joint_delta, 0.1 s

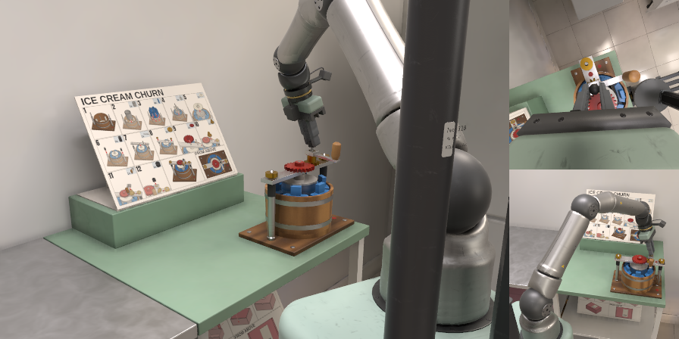R joints 5 41 -11 76 -14 58 78, 652 -196 235, 4 -34 -94, -99 -11 0, 19. Torso joints 574. Base. Camera -409 505 512, 86 -43 -27, -45 -89 -1

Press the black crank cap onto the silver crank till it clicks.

R499504499504500492502489 B500500500
